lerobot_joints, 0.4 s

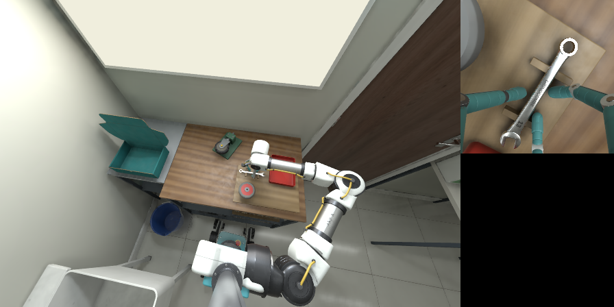R joints 101 32 -102 118 91 -80 81, 513 -45 27, 0 0 -100, 100 7 0, 34, tips 0 -23 199, 20 12 200, -20 12 200. Torso joints 301. Camera 107 9 968, 47 11 -87, 23 -97 0
{"j1.pos": 101.4, "j2.pos": 32.5, "j3.pos": -102.5, "j4.pos": 118.4, "j5.pos": 91.1, "j6.pos": -79.8, "j7.pos": 81.4, "grip.pos": 19, "thumb_x.pos": 0.0, "thumb_y.pos": -23.0, "thumb_z.pos": 199.3, "index_x.pos": 20.2, "index_y.pos": 11.9, "index_z.pos": 199.8, "middle_x.pos": -20.3, "middle_y.pos": 11.9, "middle_z.pos": 199.8, "t1.pos": 300.7}

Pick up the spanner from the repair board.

{"j1.pos": 101.5, "j2.pos": 32.5, "j3.pos": -102.4, "j4.pos": 118.4, "j5.pos": 91.2, "j6.pos": -79.9, "j7.pos": 81.4, "grip.pos": 11, "thumb_x.pos": 0.0, "thumb_y.pos": -15.5, "thumb_z.pos": 199.3, "index_x.pos": 15.2, "index_y.pos": 8.9, "index_z.pos": 199.8, "middle_x.pos": -15.3, "middle_y.pos": 8.9, "middle_z.pos": 199.8, "t1.pos": 300.7}
